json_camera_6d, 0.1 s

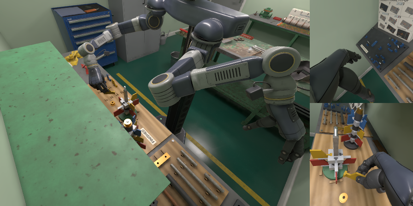R -293 -82 856, 23 62 75, 16 74 -66, 0, tips 15 40 125, 23 56 126, 7 55 125, -10 43 56, -22 42 51. L 325 118 425, -7 67 74, -51 -66 55, 96, tips 15 12 123, 21 -106 124, 4 -106 125, -13 -107 122, -28 -104 102. Base. Camera 791, 7 -67 -74
{"right": {"position": [-0.293, -0.082, 0.856], "rotation": [0.959, -0.274, -0.068, 0.163, 0.735, -0.658], "gripper": 0.000, "thumb": [0.015, 0.040, 0.125], "index": [0.023, 0.056, 0.126], "middle": [0.007, 0.055, 0.125], "ring": [-0.010, 0.043, 0.056], "little": [-0.022, 0.042, 0.051]}, "left": {"position": [0.325, 0.118, 0.425], "rotation": [-0.855, 0.340, -0.391, -0.514, -0.657, 0.551], "gripper": 0.096, "thumb": [0.015, 0.012, 0.123], "index": [0.021, -0.106, 0.124], "middle": [0.004, -0.106, 0.125], "ring": [-0.013, -0.107, 0.122], "little": [-0.028, -0.104, 0.102]}, "base": [0.000, 0.000, 0.000]}

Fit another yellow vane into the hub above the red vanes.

{"right": {"position": [-0.261, -0.052, 0.819], "rotation": [0.889, -0.443, 0.113, 0.420, 0.692, -0.587], "gripper": 0.000, "thumb": [0.016, 0.056, 0.119], "index": [0.022, 0.048, 0.123], "middle": [0.006, 0.048, 0.122], "ring": [-0.010, 0.043, 0.056], "little": [-0.021, 0.042, 0.051]}, "left": {"position": [0.325, 0.118, 0.425], "rotation": [-0.855, 0.340, -0.392, -0.514, -0.658, 0.551], "gripper": 0.096, "thumb": [0.015, 0.012, 0.123], "index": [0.021, -0.106, 0.124], "middle": [0.004, -0.106, 0.125], "ring": [-0.013, -0.107, 0.122], "little": [-0.028, -0.104, 0.102]}, "base": [0.000, 0.000, 0.000]}
